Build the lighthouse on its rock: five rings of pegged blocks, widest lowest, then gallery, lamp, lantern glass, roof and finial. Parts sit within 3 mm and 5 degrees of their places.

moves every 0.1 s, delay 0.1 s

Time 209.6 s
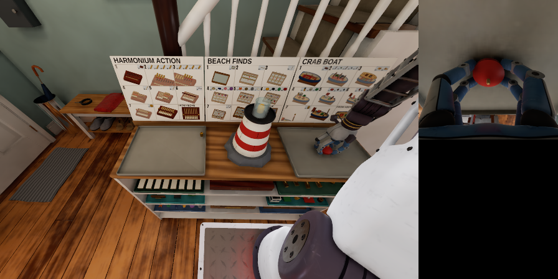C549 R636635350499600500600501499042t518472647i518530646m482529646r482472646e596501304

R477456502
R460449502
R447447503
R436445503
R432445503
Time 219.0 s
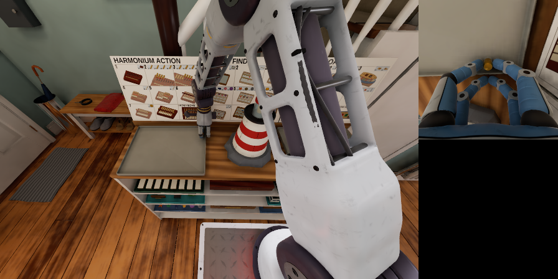C549 R494635375500600501501499600015t519484646i518515646m482507647r482493647e518501317

Rt500508497i500489496m500490495r500510495
hold
Ri500489496m500490495r500510495
Rt500508497
Ri500488496m500489495
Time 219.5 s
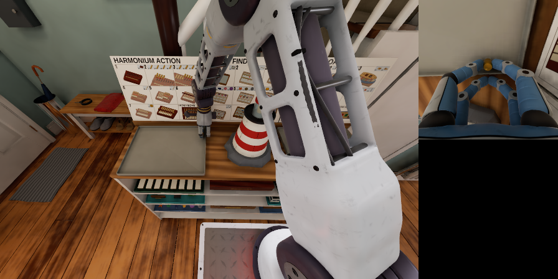C549 R494635375500600501501499600012t519486646i518513646m482506646r482494646e518501317

R500499500r500511495
R500493500i500487495
R500485500
R500471500
R500459500
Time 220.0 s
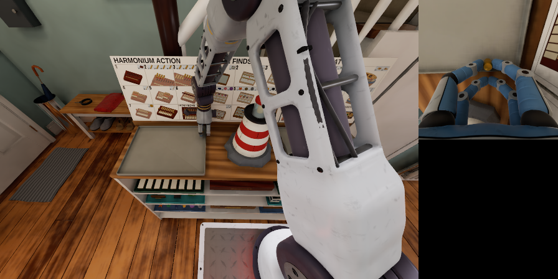C549 R494631375500600500501500600011t519486646i518513646m482506646r482494646e518500315

R500450500
R500448500
R500447500
R503448499
R512448496
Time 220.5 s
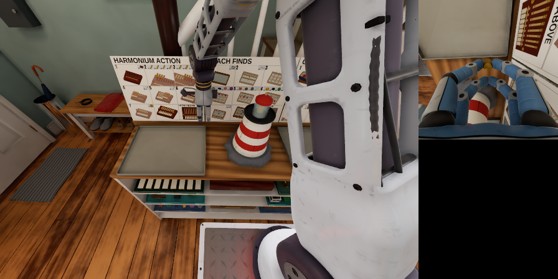C549 R494606375500600501501499600011t519486646i518513646m482506646r482494646e523489304

R523448492
R538448487
R550448483
R559447480
R562448478
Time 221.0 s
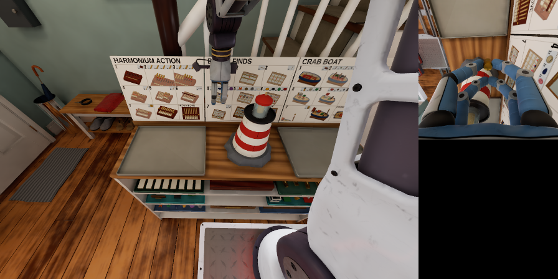C549 R511579369500600501501499600011t519486646i518513646m482506646r482494646e534478288

R563450478
R562456478
R558468480
R551482483
R536495488
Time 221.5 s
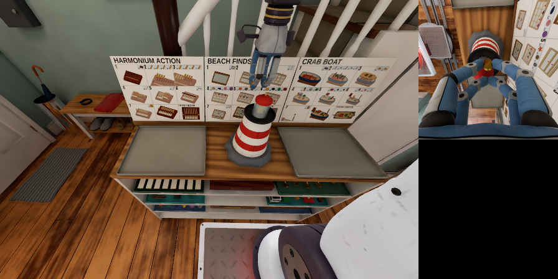C549 R542557358500600501501499600011t519486646i518513646m482506646r482494646e546471267

R522503493
R510505497
R505503499
R502501499500500499500
R501501500
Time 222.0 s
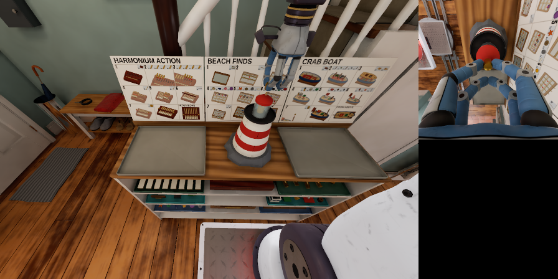C549 R551558355500600501501499600011t519486646i518513646m482506646r482494646e548470263

hold
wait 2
R500502500
R500504500500500499500
R500505500
R500504500
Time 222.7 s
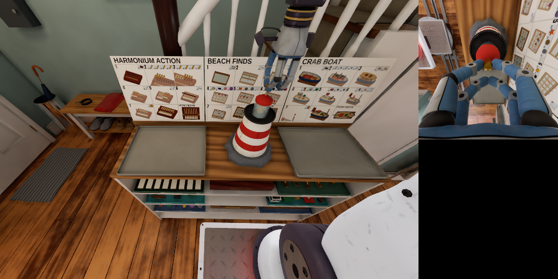C549 R551559355501600501501499600011t519486646i518513646m482506646r482494646e548470264

R500505500
R500506500
R500506500
R500506500
R500506500
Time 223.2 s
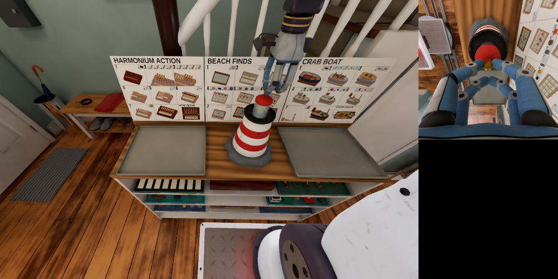C549 R551562355502600501501499600011t519486646i518513646m482506646r482494646e548470264

R500506500
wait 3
Rt500504498i500494498m500494497r500506497
R500500500t500501500i500499500m500499500r500501500
Rt500499500i500501500m500501500r500499500
hold
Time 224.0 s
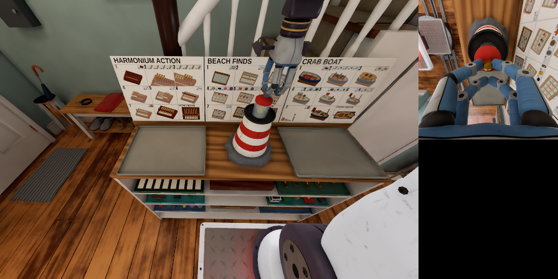C549 R551563355502600501501499600014t519484646i518514646m482507646r482493646e548471265

Rt500499500i500501500m500501500r500499500
Rt500499500i500501500
Rt500495500i500505500m500505500r500495500
Rt500493500i500507500m500511500r500489500
Rt500495500m500512500r500488500
Rt500498500i500503500
R500499500t500501500
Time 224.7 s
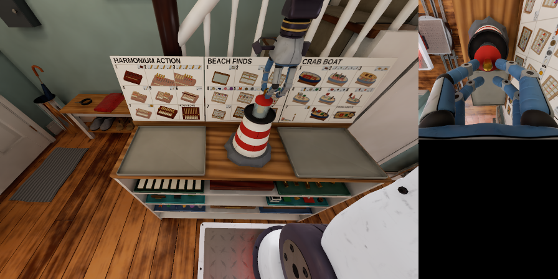C549 R551563355502600501501499600027t519478647i518521646m482517646r482483646e548471265

R500494500m500502500
R501486500t500499500i500502500m500504500r500496500
R504477499t500494500i500506500m500507500r500493500
R511472497t500491500i500509500m500510500r500490500
R522475493t500489500i500511500m500511500r500489500
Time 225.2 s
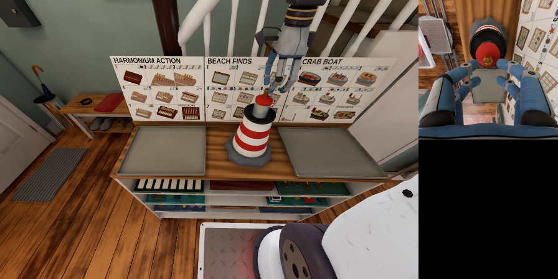C549 R553555354502600501501499600037t519473647i518526646m482526646r482474646e548470262

R533483489t500489500i500512500m500512500r500488500
R545493485
R551498484
R549500484
R541501487
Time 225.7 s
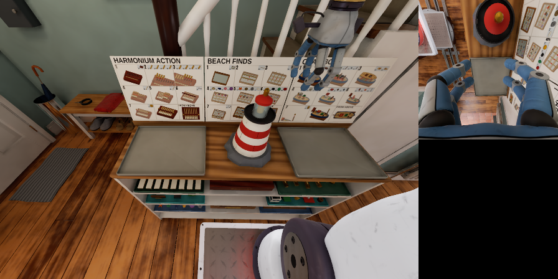C549 R572551348501600501501499600059t519463647i518537646m482537646r482463646e550470258

R528500491
R517500495
R508500497
R504500499
R501500500
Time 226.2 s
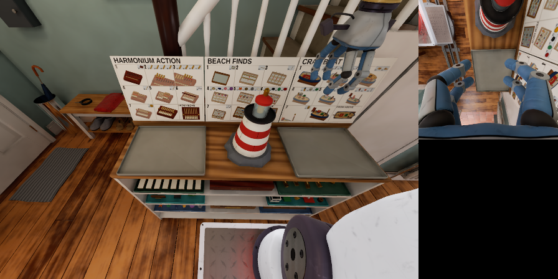C549 R583551344502600501501499600059t519462647i518538646m482538646r482462646e551469257

hold
hold
hold
hold
hold
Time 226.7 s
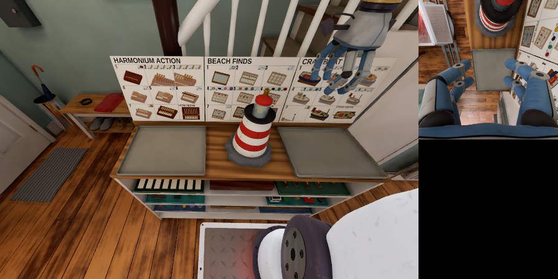C549 R583551345502600500501500600059t519462647i518538646m482538646r482462646e551469257

hold
hold
hold
hold
hold
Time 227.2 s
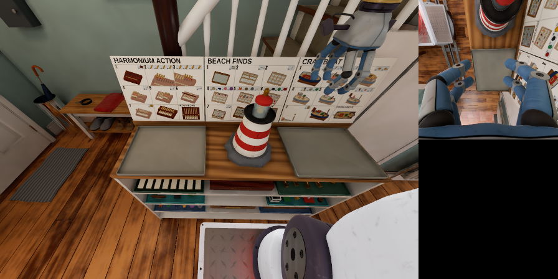C549 R583551345502600500501500600059t519462647i518538646m482538646r482462646e551469257

done
